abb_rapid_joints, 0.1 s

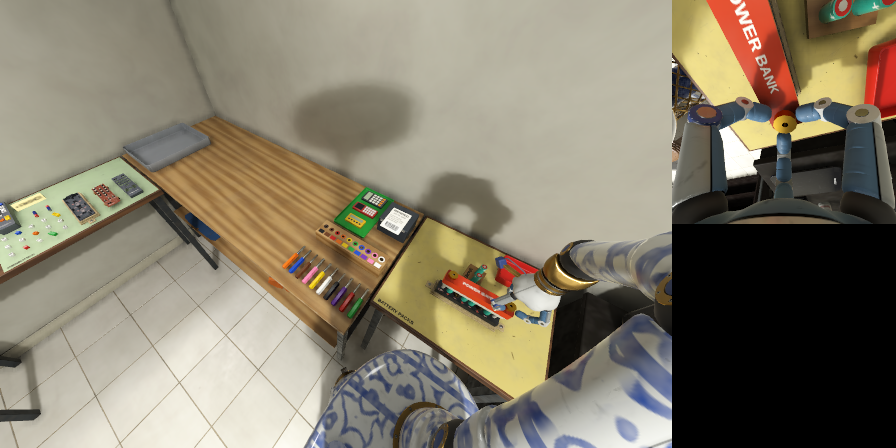R joints 3 19 -5 118 2 43 39, 449 -56 891, 0 -1 -100, 65 -76 1, 31, tips 0 -24 132, 20 11 132, -20 12 132. Torso joints 485. Base. Camera 1 196 1504, 51 38 -77, 59 -81 0
MoveAbsJ [3.3,19.1,-5.3,117.6,2.0,43.3,39.3], vmax, fine, tool0;
g_MoveTo 30.7;
Set_thumb [0.0,-23.6,132.3];
Set_index [20.2,11.5,132.5];
Set_middle [-20.1,11.6,132.5];
Set_torso [485.1];
Set_base [0.0,0.0,0.0];

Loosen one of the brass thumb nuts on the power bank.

MoveAbsJ [-1.8,19.3,-11.3,117.6,5.0,43.5,65.4], vmax, fine, tool0;
g_MoveTo 30.6;
Set_thumb [0.0,-23.3,132.0];
Set_index [20.6,10.9,132.9];
Set_middle [-20.4,11.7,132.6];
Set_base [-0.1,0.0,0.0];
